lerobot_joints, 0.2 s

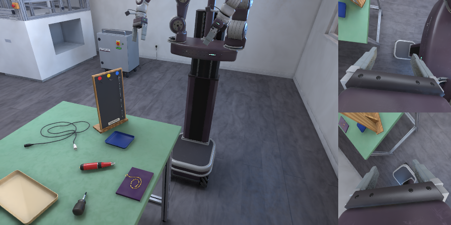R joints 72 -8 15 135 41 40 110, 226 -394 372, 43 5 -90, -49 -83 -28, 94. L joints -10 -7 3 134 34 51 75, 286 50 422, -1 -43 -90, -100 5 -1, 94. Torso joints 879. Base. Camera 1496 202 693, -82 -24 -53, -30 95 4
{"right_j1.pos": 71.6, "right_j2.pos": -8.4, "right_j3.pos": 14.7, "right_j4.pos": 135.1, "right_j5.pos": 41.0, "right_j6.pos": 40.5, "right_j7.pos": 109.8, "right_grip.pos": 100, "left_j1.pos": -9.8, "left_j2.pos": -6.6, "left_j3.pos": 2.7, "left_j4.pos": 134.3, "left_j5.pos": 33.6, "left_j6.pos": 51.0, "left_j7.pos": 74.8, "left_grip.pos": 100, "t1.pos": 879.4, "forward.pos": 0.0, "left.pos": 0.0, "turn_left.pos": 0.0}

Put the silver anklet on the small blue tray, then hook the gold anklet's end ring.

{"right_j1.pos": 71.4, "right_j2.pos": -8.3, "right_j3.pos": 14.7, "right_j4.pos": 135.0, "right_j5.pos": 41.0, "right_j6.pos": 40.3, "right_j7.pos": 110.0, "right_grip.pos": 100, "left_j1.pos": -9.8, "left_j2.pos": -6.5, "left_j3.pos": 2.7, "left_j4.pos": 134.2, "left_j5.pos": 33.6, "left_j6.pos": 51.0, "left_j7.pos": 74.8, "left_grip.pos": 100, "t1.pos": 879.4, "forward.pos": 25.1, "left.pos": 40.6, "turn_left.pos": -6.2}
